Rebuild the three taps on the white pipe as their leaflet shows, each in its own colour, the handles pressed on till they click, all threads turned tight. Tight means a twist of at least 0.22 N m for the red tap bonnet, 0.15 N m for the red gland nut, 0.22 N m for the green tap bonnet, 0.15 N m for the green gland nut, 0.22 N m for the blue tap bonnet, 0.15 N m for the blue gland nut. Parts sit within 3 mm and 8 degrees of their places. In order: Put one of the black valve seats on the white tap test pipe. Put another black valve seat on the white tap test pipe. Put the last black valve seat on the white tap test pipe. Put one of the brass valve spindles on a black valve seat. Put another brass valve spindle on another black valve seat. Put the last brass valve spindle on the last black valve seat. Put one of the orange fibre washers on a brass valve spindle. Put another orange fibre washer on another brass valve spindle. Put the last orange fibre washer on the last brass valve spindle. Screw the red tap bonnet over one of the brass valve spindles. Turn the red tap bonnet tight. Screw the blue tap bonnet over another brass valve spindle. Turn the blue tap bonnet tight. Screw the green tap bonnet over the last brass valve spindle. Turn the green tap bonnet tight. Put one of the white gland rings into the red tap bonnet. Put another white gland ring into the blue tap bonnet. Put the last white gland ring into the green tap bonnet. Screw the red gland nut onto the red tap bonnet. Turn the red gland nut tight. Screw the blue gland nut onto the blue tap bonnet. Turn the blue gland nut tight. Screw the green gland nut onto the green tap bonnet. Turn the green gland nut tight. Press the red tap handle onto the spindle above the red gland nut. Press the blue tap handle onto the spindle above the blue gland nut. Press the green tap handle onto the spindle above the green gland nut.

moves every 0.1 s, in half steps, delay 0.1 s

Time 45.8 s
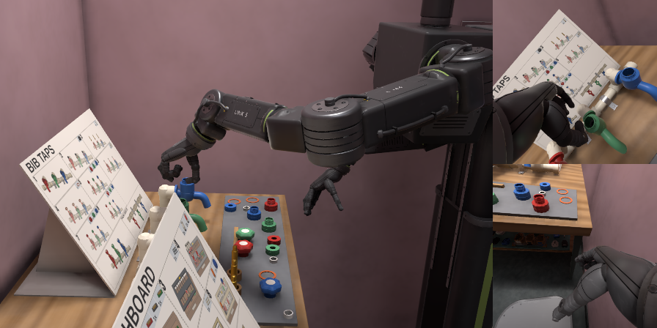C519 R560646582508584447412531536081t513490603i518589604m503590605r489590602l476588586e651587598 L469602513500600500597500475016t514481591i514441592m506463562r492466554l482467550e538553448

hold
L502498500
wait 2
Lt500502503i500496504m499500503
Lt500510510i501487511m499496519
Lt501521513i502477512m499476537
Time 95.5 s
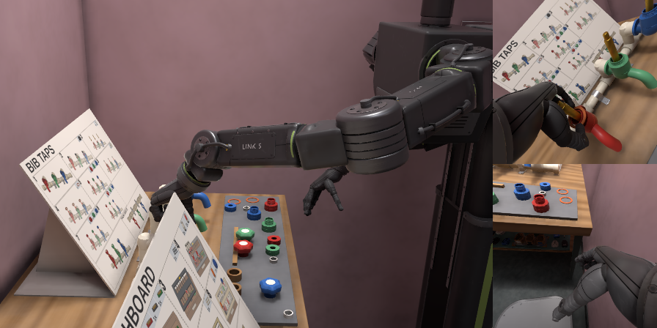C519 R560646582508584447412531536081t513490603i518589604m503590605r489590602l476588586e651587598 L468613481500600500594500467020t513485591i514442592m505462554r491465547l482465543e549549431

L500500500
hold
L498502502
L500504502
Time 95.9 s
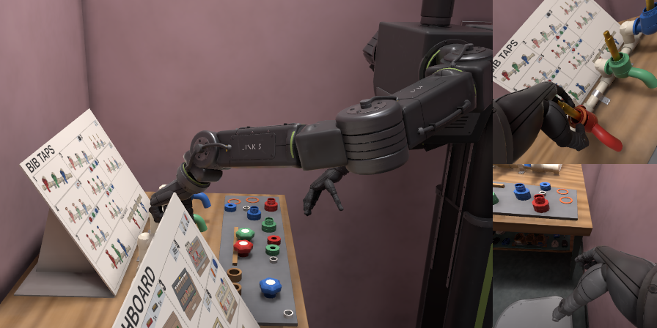C519 R560646582508584447412531536081t513490603i518589604m503590605r489590602l476588586e651587598 L468613481500600500594500467020t513485591i514442592m505462554r491465547l482465543e549549431

L502508502
Lt499499499i500503499
L502504502t500499500i500500501
L502502502t500501500i500499500
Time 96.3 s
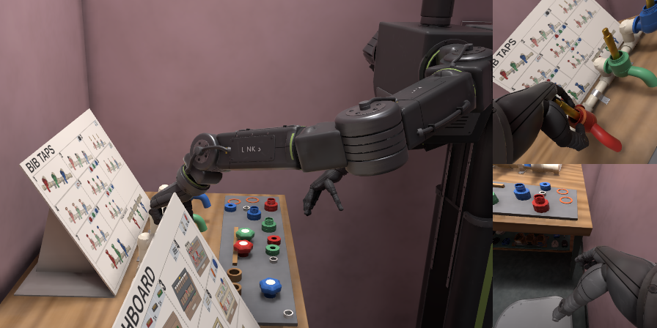C519 R560646582508584447412531536081t513490603i518589604m503590605r489590602l476588586e651587598 L468614481500600500594500467020t513485591i514442592m505462554r491465547l482465543e549550432

Lt500502500i500498500
Lt500503500i500497499
L502498502t500504500i500496500
Lt499505500i499492500m500501503r500500501l500501502
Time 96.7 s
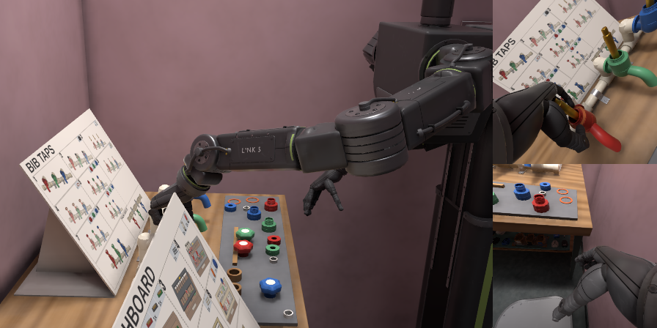C519 R560646582508584447412531536081t513490603i518589604m503590605r489590602l476588586e651587598 L468614481500600500594500467023t513487591i514439592m505462554r491465547l482465543e549550432

Lt499502500i499493500m500501506r500501505
L502490500t499500499m500501506l501502505
L502478500t500499499i499499499m500500505r500501503
L502458502m500500503r500500502l500500503e501476494
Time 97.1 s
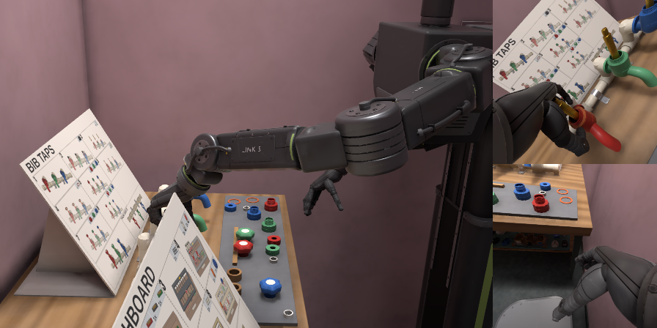C519 R560646582508584447412531536081t513490603i518589604m503590605r489590602l476588586e651587598 L468614481500600500594500467029t512490591i513432592m505464559r492466552l482467547e549550432

L502436502t501500500m500500502r500500502l500500501e500466492
L502422502l500500502e504462489
L502420502r500500502e502466491
L502430502e501466494
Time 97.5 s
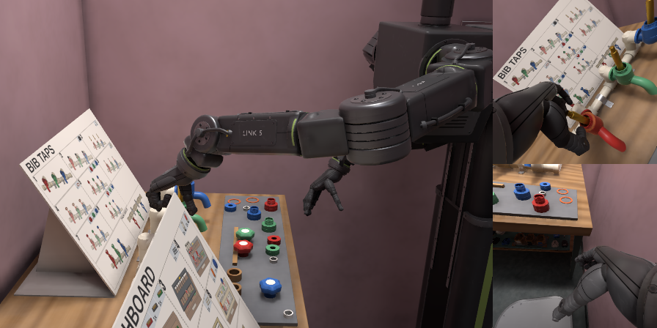C519 R560646582508584447412531536081t513490603i518589604m503590605r489590602l476588586e651587598 L468606481500600500594500467029t513489591i513433591m505464562r492466554l482467549e550546430

L502448502e501476496
L500466500
hold
L502490500
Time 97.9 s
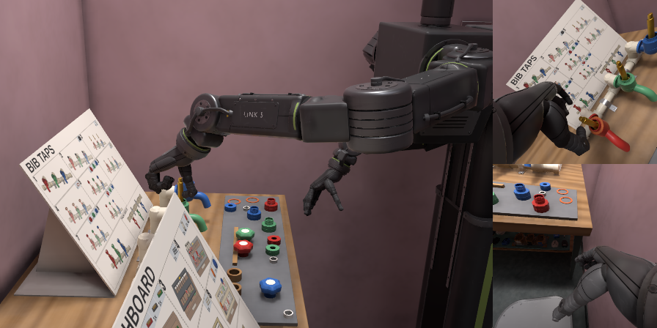C519 R560646582508584447412531536081t513490603i518589604m503590605r489590602l476588586e651587598 L468596481500600500594500467029t513489591i513433591m505464562r492466555l482467550e550541429

L502496502
hold
hold
L513504516500504500500t500501500i500499500
L527510531500510500500
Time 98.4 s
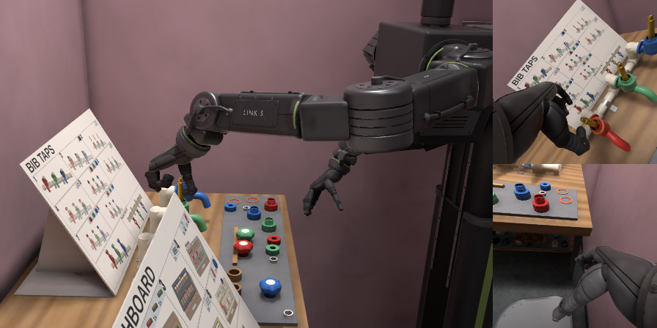C519 R560646582508584447412531536081t513490603i518589604m503590605r489590602l476588586e651587598 L468595481500600500594500467029t513489591i513433591m505464562r492466555l482467550e550541429

L548520558500518500500
L567528580500526500500
L581536600500532500500
L587538611500536500500
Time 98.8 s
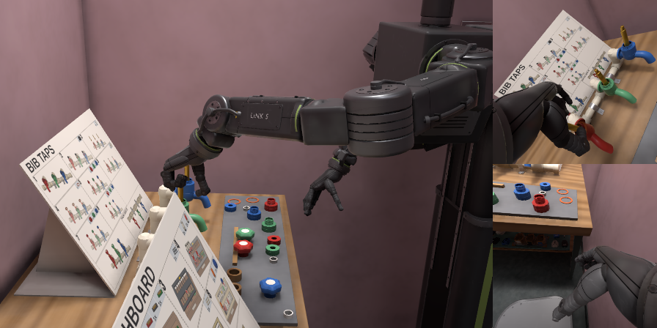C519 R560646582508584447412531536081t513490603i518589604m503590605r489590602l476588586e651587598 L474598488500600500591500459030t513490591i513432591m505464562r492466555l482467550e550542429

L588538615502538500500e482518522
L585538620502538498500
L580538623502538498500
L576540626500536500500
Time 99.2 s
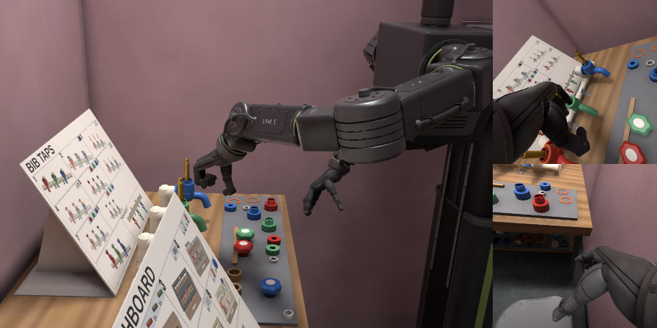C519 R560646582508584447412531536081t513490603i518589604m503590605r489590602l476588586e651587598 L489605509500600500579500439030t513490591i513432591m505464562r492466555l482467550e548546432

L571540629500536500500
L563540630500536500500
L555542634502538500500e454532589
L549544635502538500500e456532598
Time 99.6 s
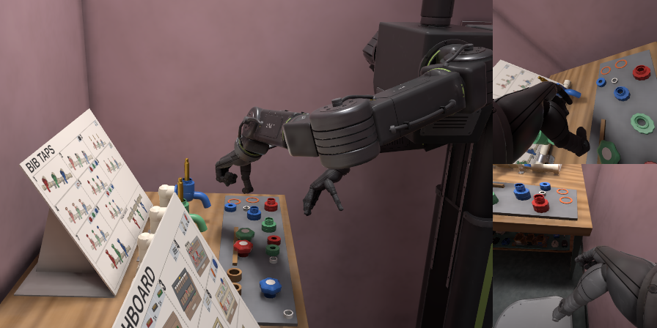C519 R560646582508584447412531536081t513490603i518589604m503590605r489590602l476588586e651587598 L500612530500600499565499424030t513490591i513432591m505464562r492466555l482467550e541551442

L542544638502536500500e458528608
L536544640500536500500
L532548638500536500500
L527548633502536502500
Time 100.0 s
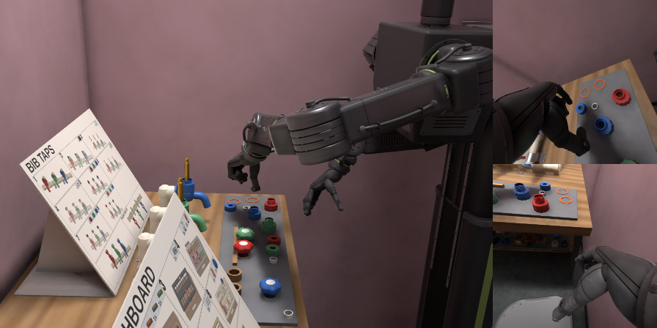C519 R560647582508584447412531536081t513490603i518589604m503590605r489590602l476588586e651587598 L507620553501600499548499412030t513490591i513432591m505464562r492466555l482467550e534556459

L520548620502532502500
L516544601502528502500
L511536575500520502500
L508528551500514502500
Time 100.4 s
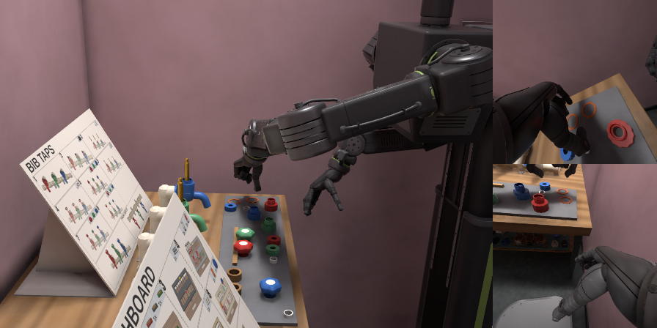C519 R560647582508584447412531536081t513490603i518589604m503590605r489590602l476588586e651587598 L510628572501600499531499405030t513490591i513432591m505464562r492466555l482467550e532561479

L504516528
L502508512502504502500
hold
hold
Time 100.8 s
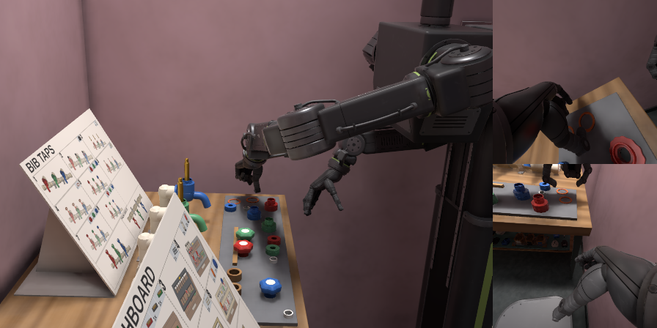C519 R560647582508584447412531536081t513490603i518589604m503590605r489590602l476588586e651587598 L510631577500600500527500404030t513490591i513432591m505464562r492466555l482467550e533564486

L502498498500500500500
L502498500
hold
hold
L502510498e506516499
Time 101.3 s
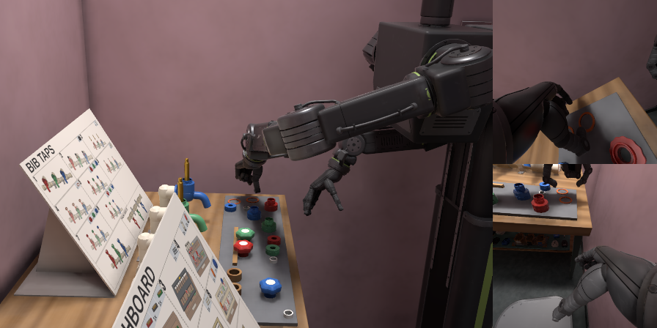C519 R560647582508584447412531536081t513490603i518589604m503590605r489590602l476588586e651587598 L510631577500600500527500404030t513490591i513432591m505464562r492466555l482467550e533564486

L502522498e512530500
L502534498e519544502
L502538498e523548504
L502534500e523544504
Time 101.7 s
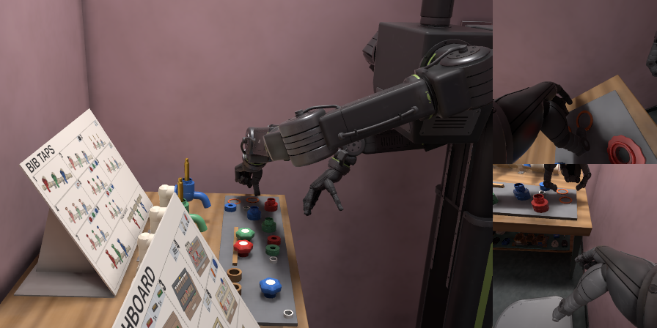C519 R560647582508584447412531536081t513490603i518589604m503590605r489590602l476588586e651587598 L510634577500600500527500404030t513490591i513432591m505464562r492466555l482467550e534567486

L502526500e521536502
L502518500e516528501
L502512498e512522500
hold
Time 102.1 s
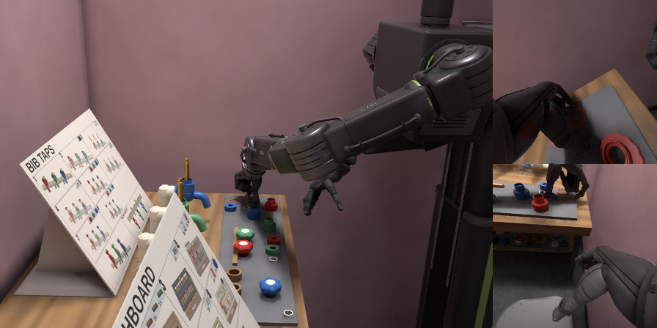C519 R560647582508584447412531536081t513490603i518589604m503590605r489590602l476588586e651587598 L510639577500600500527500404030t513490591i513432591m505464562r492466555l482467550e537574487

L502504498
hold
Lt500498500i500503500
Lt500495500i500505501
hold
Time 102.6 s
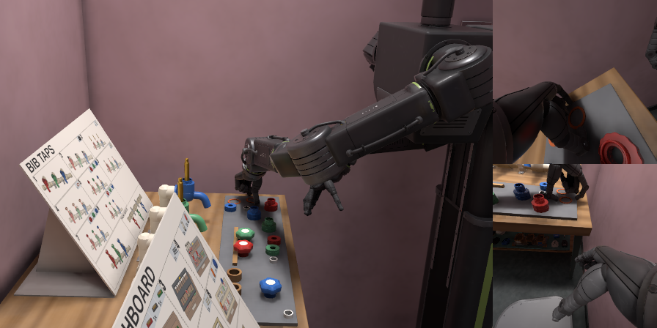C519 R560646582508584447412531536081t513490603i518589604m503590605r489590602l476588586e651587598 L510639577500600500527500404030t513490591i513432591m505464562r492466555l482467550e538575487

Lt500494500i500505500
Li501505500
Li501505500
hold
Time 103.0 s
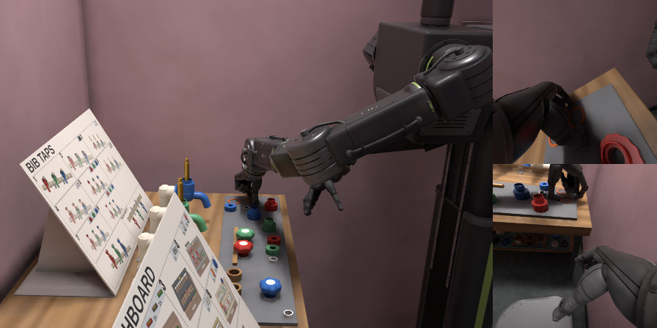C519 R560647582508584446412531536081t513490603i518589604m503590605r489590602l476588586e651587598 L510639577500600500527500404022t513484591i513436591m505464562r492466555l482467550e538575487

Lt500499500i500505501
Lt500498500
Lt501498500i501505501
Lt501496500i501505500
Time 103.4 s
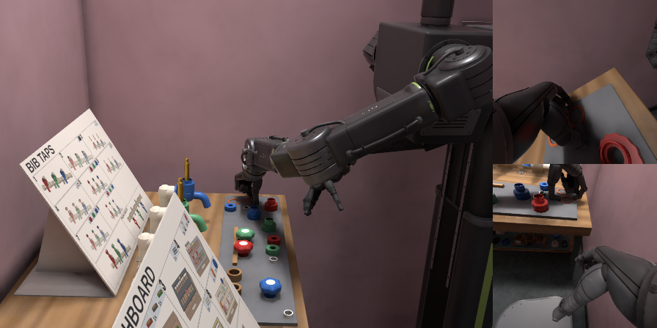C519 R560646582508584447412531536081t513490603i518589604m503590605r489590602l476588586e651587598 L510639577500600500527500404019t513483591i514439591m505464562r492466555l482467550e538575487

Lt500499499i500502499
Lt500497499i500504499m500500498r500500499l500500498
Lt500496498i501505498m500500497r500500498l501500498
hold
L502498498m500500497r500500498l501500498
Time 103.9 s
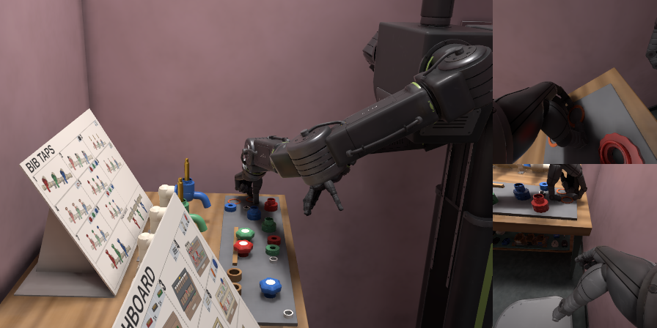C519 R560647582508584447412531536081t513490603i518589604m503590605r489590602l476588586e651587598 L510639577500600500527500404018t514482590i514440591m505464560r492466554l482467549e538575487

L502490498t500496499m500500497r500500498
L504484497r500500498l500500498
L502478498i500506499m500500497r500500498l500500498
L502478500
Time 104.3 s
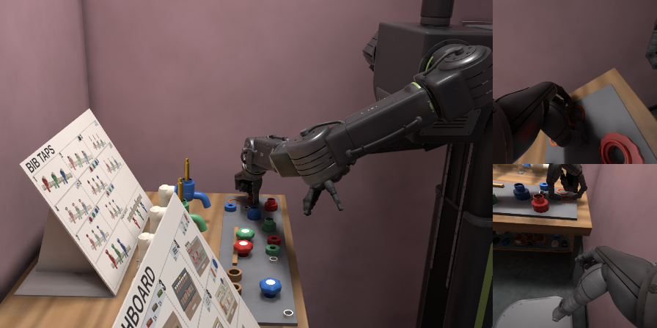C519 R560647582508584447412531536081t513490603i518589604m503590605r489590602l476588586e651587598 L510638577500600500527500404018t514482591i514440591m505463557r492466552l483467547e538575486

L502478500m500500498r500500498l500500498
L502478500
L502480498
L502486498m500499499r500499498l500499499
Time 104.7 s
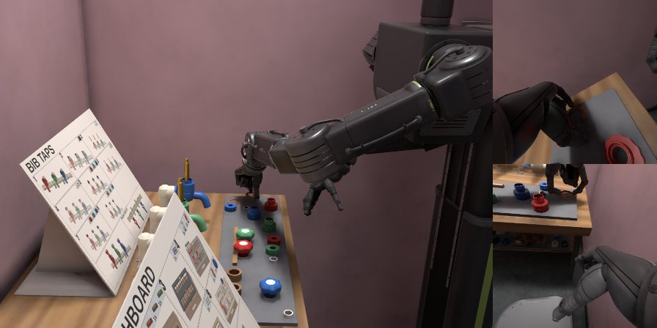C519 R560646582508584447412531536081t513490603i518589604m503590605r489590602l476588586e651587598 L510635577500600500527500404018t514482591i514440592m505463554r492466549l482467545e537574486

hold
hold
hold
hold
hold
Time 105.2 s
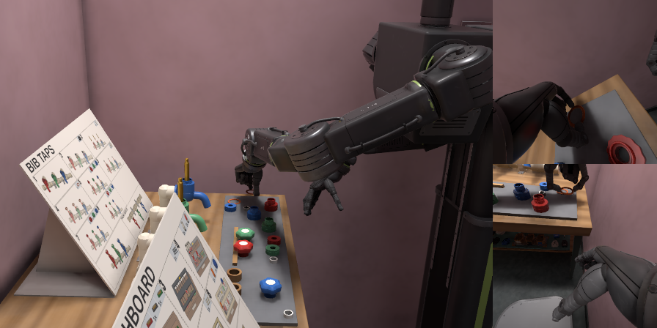C519 R560647582508584447412531536081t513490603i518589604m503590605r489590602l476588586e651587598 L510633577500600500527500404018t514482591i514440592m505462554r492465548l482466544e537573485

L504498497
hold
hold
L502498498
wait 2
L495488493500496500500
L485476487500490500500
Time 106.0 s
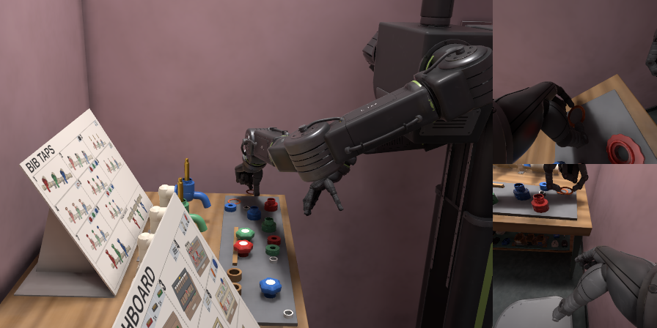C519 R560647582508584447412531536081t513490603i518589604m503590605r489590602l476588586e651587598 L510633577500600500527500404018t514482591i514440592m505462554r492465548l482466544e537573485

L475464478500486500500
L471456475500482500500
L466452472500482500500
L466450472500480500500
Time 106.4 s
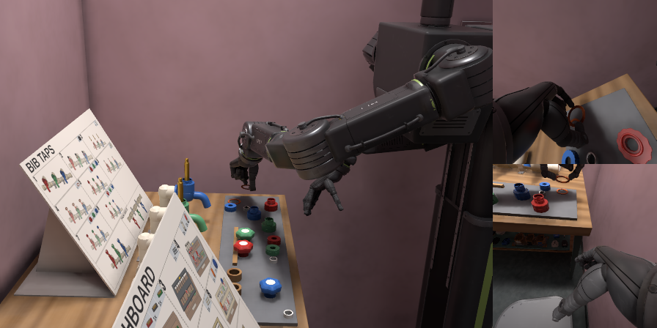C519 R560647582508584446412531536081t513490603i518589604m503590605r489590602l476588586e651587598 L506628574500600500534500406018t514482591i514440592m505462554r492465548l482466544e536571482

L466450472500480500500
L466450470500480502500
L464452471500480500500
L464452471500480500500
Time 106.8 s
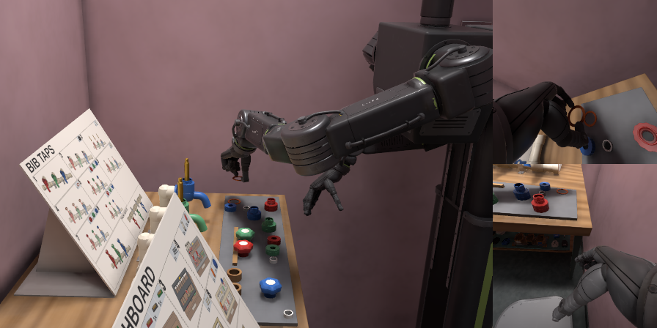C519 R560647582508584446412531536081t513490603i518589604m503590605r489590602l476588586e651587598 L500620569500600500545500411018t514482591i514440592m505462554r492465548l482466544e534567478

L464454471500480500500
L464454471500480500500
L464454471500480500500e491468484
L463454469500480500500e491470485
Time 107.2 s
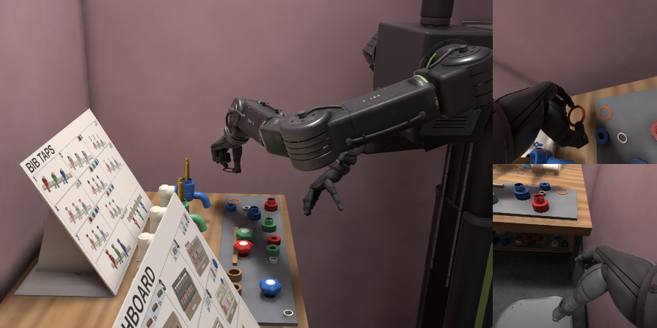C519 R560646582508584447412531536081t513490603i518589604m503590605r489590602l476588586e651587598 L494612564500600500555500416018t514482591i514440592m505462554r492465548l482466544e533564475

L461454469500480502500
L461456469500480502500
L461456469500480500500
L461458467498480500500
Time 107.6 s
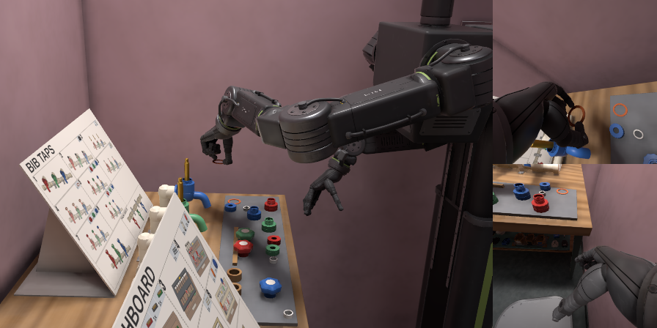C519 R560647582508584447412531536081t513490603i518589604m503590605r489590602l476588586e651587598 L487605560500600500564500423018t514482591i514440592m505462554r492465548l482466544e532559473

L459460467500480500500
L458462465498480500500
L456462466500480500500
L456466464500480500500
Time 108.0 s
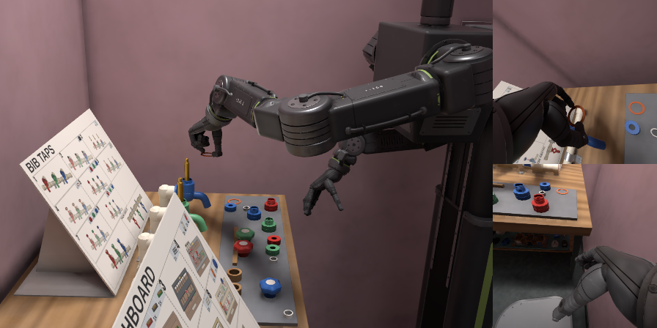C519 R560646582508584447412531536081t513490603i518589604m503590605r489590602l476588586e651587598 L480599554500600500572500431018t514482591i514440592m505462554r492465548l482466544e531556471

L454474462500480502500
L454482462500480502500
L459496467500482502500
L468506474500486500500
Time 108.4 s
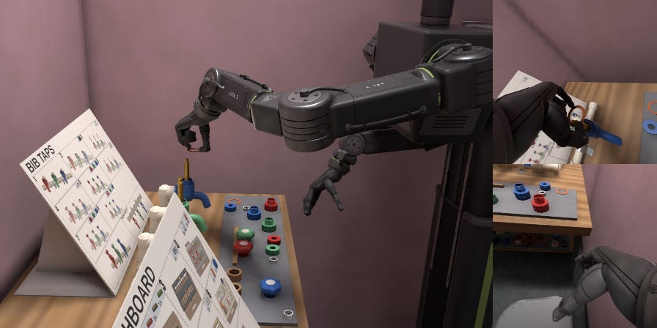C519 R560646582508584447412531536081t513490603i518589604m503590605r489590602l476588586e651587598 L473595548500600500579500439018t514482591i514440592m505462554r492465548l482466544e531553470

L480508484498490500500
hold
hold
hold
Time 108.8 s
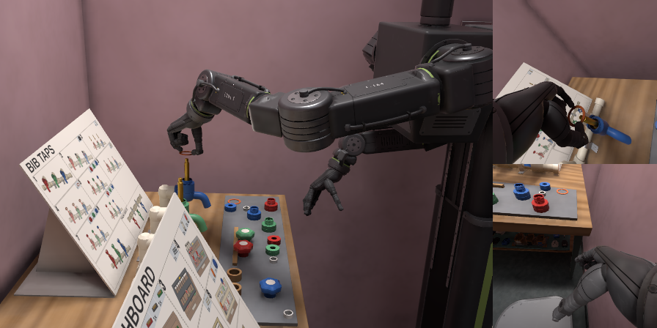C519 R560646582508584447412531536081t513490603i518589604m503590605r489590602l476588586e651587598 L469596546500600500583499444018t514482591i514440592m505462554r492465548l482466544e531553470

hold
L504510499
L502524500
L502538500e503514504
L502546500e505518503
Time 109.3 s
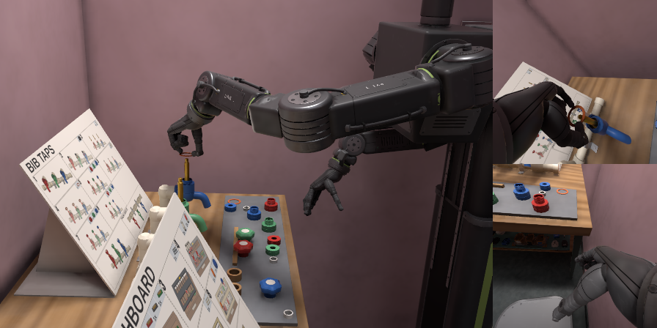C519 R560646582508584447412531536081t513490603i518589604m503590605r489590602l476588586e651587598 L469598546500600499583499444018t514482591i514440592m505462554r492465548l482466544e531554471

L502550500t498496499i501506497r500499500l500499500e507522503
L502552500e507524505
L502548500
L502540500
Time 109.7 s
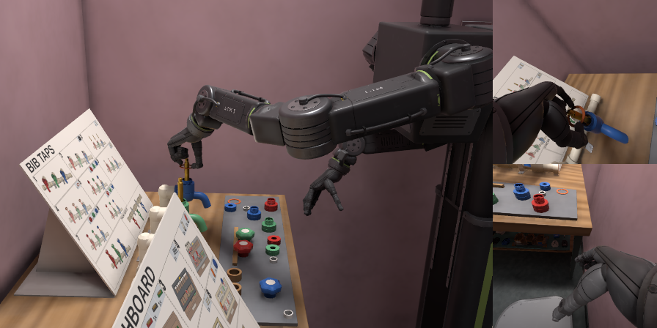C519 R560646582508584447412531536081t513490603i518589604m503590605r489590602l476588586e651587598 L469606546500600499583499444019t512483591i514440591m505462554r492464548l482465543e532558471

L502530500
L502520500
L502510500t501495498
L502506500
